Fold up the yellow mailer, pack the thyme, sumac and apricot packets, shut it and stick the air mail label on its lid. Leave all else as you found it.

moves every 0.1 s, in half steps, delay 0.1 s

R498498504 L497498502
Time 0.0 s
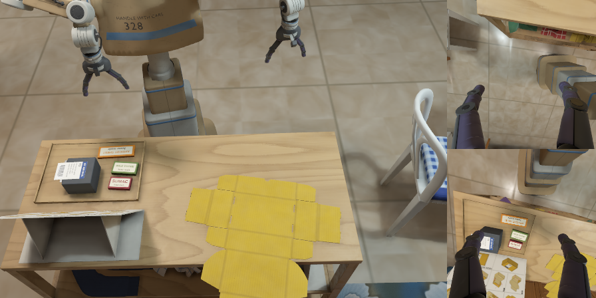C554 R383753504500600500598500519126t500426646i500574647e335670529 L550764553500600500402500481126t500575646i500426647e498678550

B500503499
L499496503 B501509496
R501498502 B503518492
L504500502 B505527488
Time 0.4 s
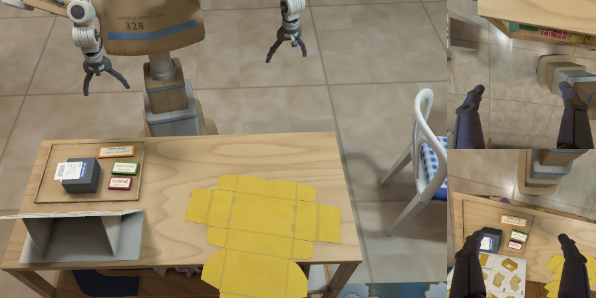C554 R385753505500600500598500518126t500426646i500574647e338670530 L553763551500600500402500482126t500575646i500426647e502678549

B507536484
B508543480
B509550477
B510556475
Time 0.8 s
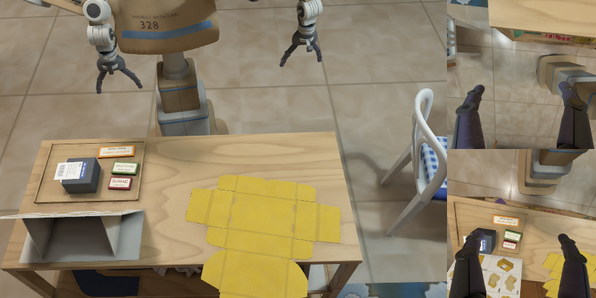C554 R399753507500600500599500512126t500426646i500574647e353670534 L569764543500600501401500488126t500575646i500426647e517678544

B511561473
B512564472
B512568470
B512569469
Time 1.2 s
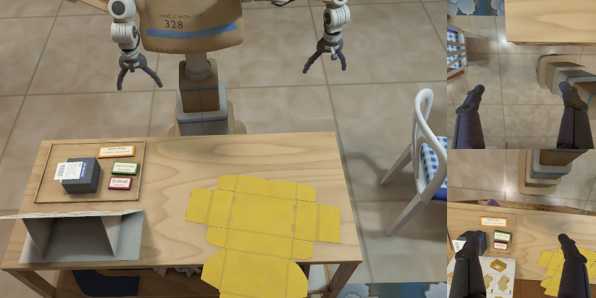C554 R419753508500600500600500503126t500426646i500574647e375670539 L592764530500600501400500496126t500575646i500426647e540678535

B513569469
B512564472
B512564472
B510558474
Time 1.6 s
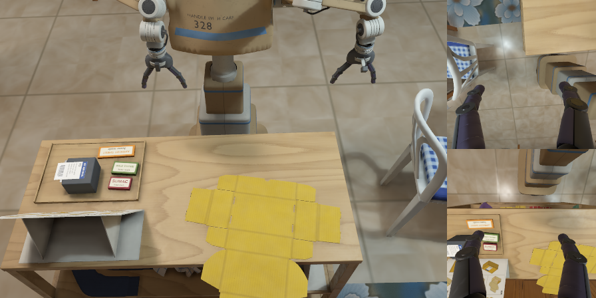C554 R441753508500600500600500494126t500426646i500574647e399670543 L614764514500600501400500505126t500575646i500426647e563678524

B509553476
B508547479
B507539483
B506531486
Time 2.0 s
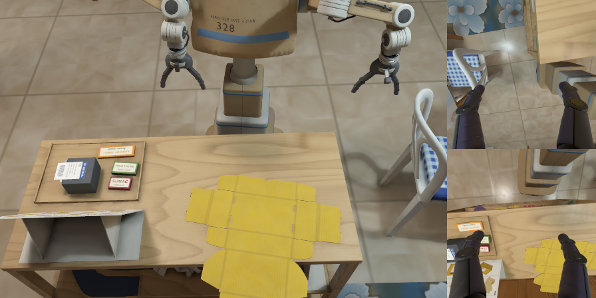C554 R456753506500600500599500488126t500426646i500574647e416670544 L629764501500600501401500512126t500575646i500426647e578678514

B504522490
B502514494
hold
hold
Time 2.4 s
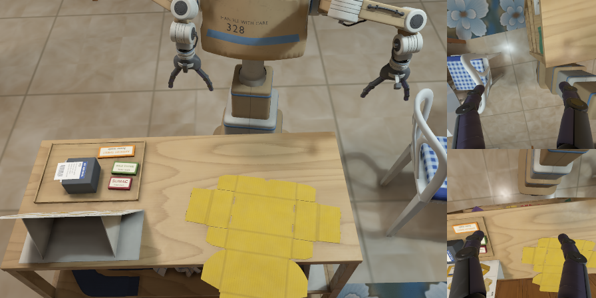C554 R460753506500600500599500486126t500426646i500574647e422670545 L634764497500600501401500514126t500575646i500426647e583678511

hold
hold
hold
R505490457495516484500 L499478475488518491500e481482514
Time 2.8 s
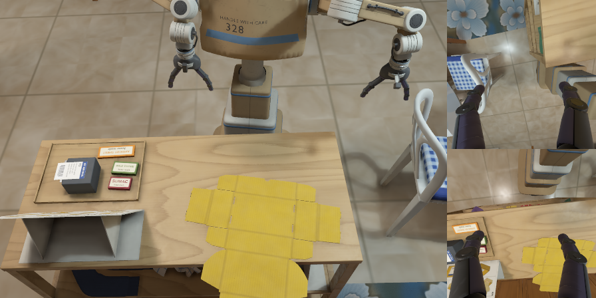C554 R460753506500600500599500486126t500426646i500574647e422670544 L634764497500600501401500514126t500575646i500426647e584678511

R506482414490532468500 L495456449475534482500e459470525
R502482398487538463500 L490446438470540478500
R501482397484538463500 L493448439469540476500
R505480396480538463500 L496450439469540476500
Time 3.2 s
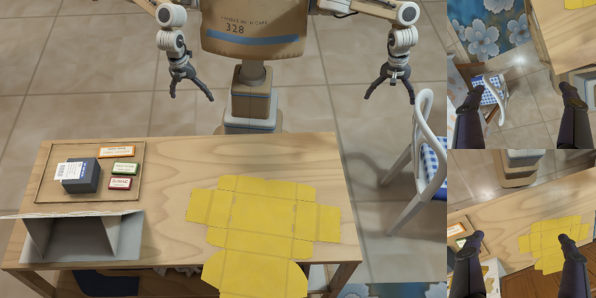C554 R462750487521597491591478465126t500426646i500574647e419674542 L633756485511598482408517536126t500575646i500426647e577674515

R509480399477538465500 L499452440470540478500
R510480400476538468500 L499452440471540480500
R510480400474538469500 L499452440470540478500
R510480398471538468500e489540486 L499452440470540478500e500492507
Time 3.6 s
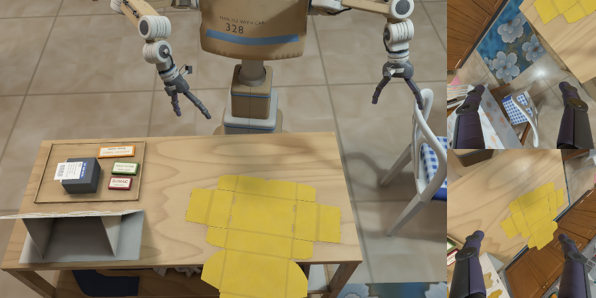C554 R464746461540585465566447447126t500426646i500574647e414686537 L632744468517587454431544557126t500575646i500426647e571672518

R510480398470538469500 L499452440469540479500
R512480399467540473500 L500452439469540479500
R512480399464540475500 L499452437469540479500
R513482398462538476500 L501452436469540479500
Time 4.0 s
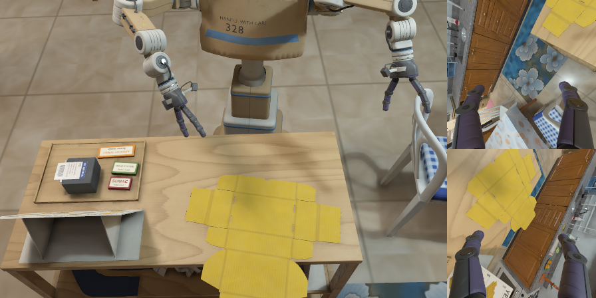C554 R466742438541566437538425446126t500425646i500574647e414694533 L632733453512572432458566562126t500575646i500426647e575670518

R514488396461538479500 L501452436468542478500
R514500396461540482500e551558460 L502452438468542478500
R514514400462540483500e566568458 L502452438469540479500e555518478
R514534407461536486500e586586460 L504450437469538479500e551556457
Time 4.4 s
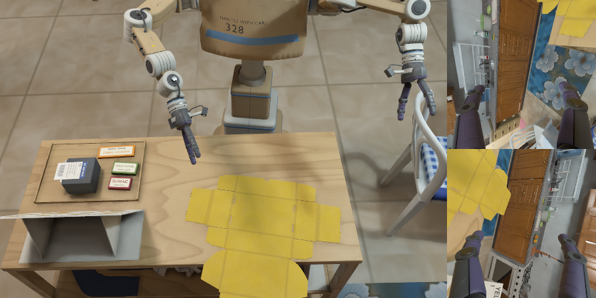C554 R469742414527541413513409461126t500425646i500574647e424706525 L632723438499553416489584553126t500575646i500426647e585671516

R512548416463534490500 L501454436471538480500e552568454
R507528454477520493500 L496476463484524489500e537542475
R503508489489508497500 L498490492
hold
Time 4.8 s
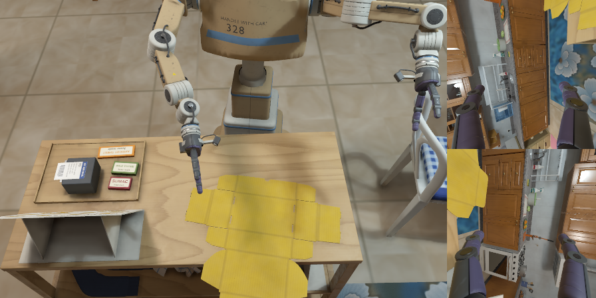C554 R471749401515526404504403475126t500425646i500574647e437718521 L632717428487544411506590543126t500575646i500426647e592680510

hold
hold
L500500500
R501496506
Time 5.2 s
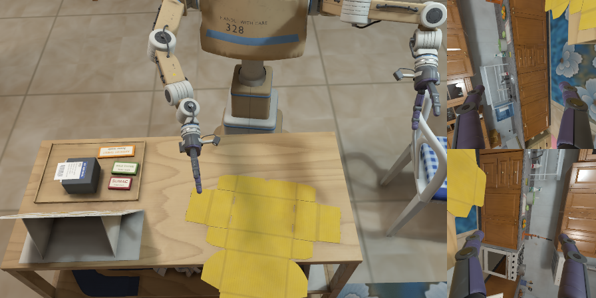C554 R470749401514525404504403476126t500425646i500574647e438719521 L631717429487543410506590542126t500575646i500426647e592680510

hold
hold
hold
hold
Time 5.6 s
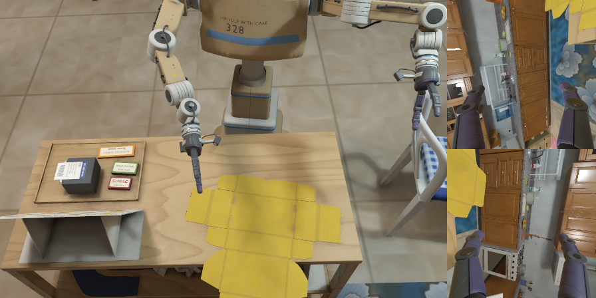C554 R470748402514524404504403476126t500425646i500574647e438719521 L631717429487543410505590542126t500575646i500426647e592680510

hold
L499498503
L504500502502498499500
L514502501502492496500
R497496507 L527504498502486496500
L535504495503484493500e490522487
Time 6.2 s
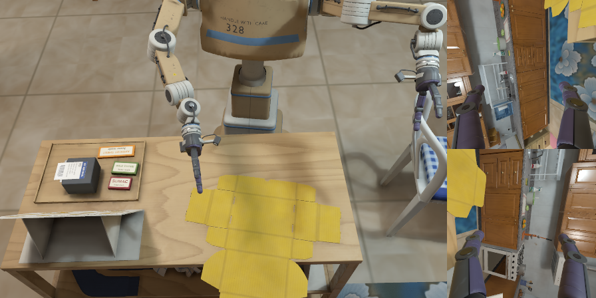C554 R471748402514524404504403476126t500425646i500574647e437719521 L634718428492544411505590544126t500575646i500426647e592681509

L545502494504480491500e485530483
L555500490503474489500e482534483
L557494486500470488500e478538483
L557482482495468484500e474546481
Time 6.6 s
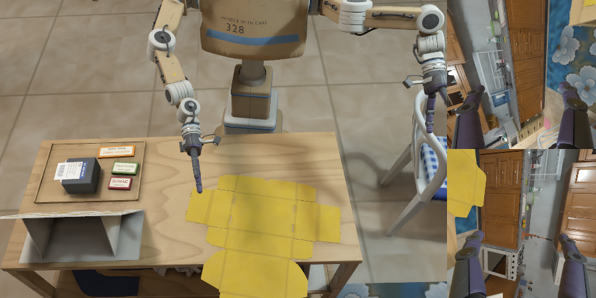C554 R470748402514524404504403476126t500425646i500574647e437719521 L646719426509546412503588547126t500575646i500426647e589687506

L551468476490470483500e472550482
L540456469484472482500e471556483
L520442460478478479500e469560484
L493430450472486477500e467566487
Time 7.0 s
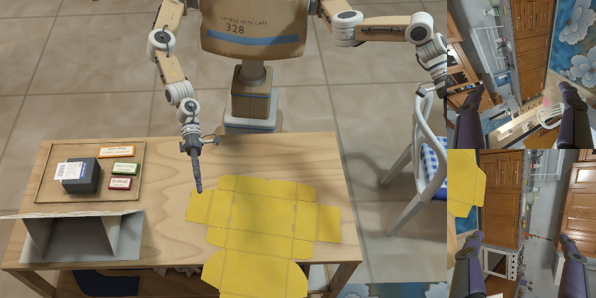C554 R470748402514524404504403476126t500425646i500574647e437719521 L657712419532537413505591541126t500575646i500426647e584698503

L461420439467494476500e468574486
L419416428463508473500e469582491
L366424418463524473500e471586494
L308448415467542476500e473590502
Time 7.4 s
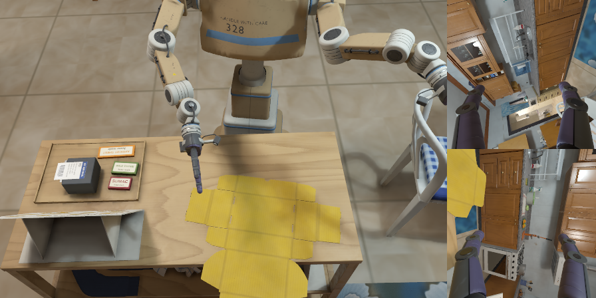C554 R470748402514524404504403476126t500425646i500574647e437719521 L649697406537514408519596522126t500575646i500426647e579709501

L266472427472554482500e478586506
L273474453478552490500e492564507
L293470478483548499500e508540502
L305486494493548504500e519528500
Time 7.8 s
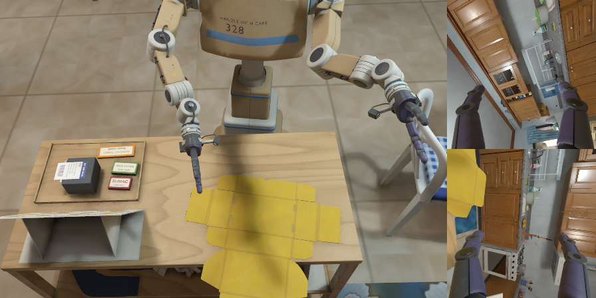C554 R470748402514524404504403476126t500425646i500574647e437718521 L597687389501491400532594492126t500575646i500426647e574728502

L304522502505548504500e523522500
L300566509516548504500e521520499
L321594517525542503500e521514499
L375584517526528505500e530500496
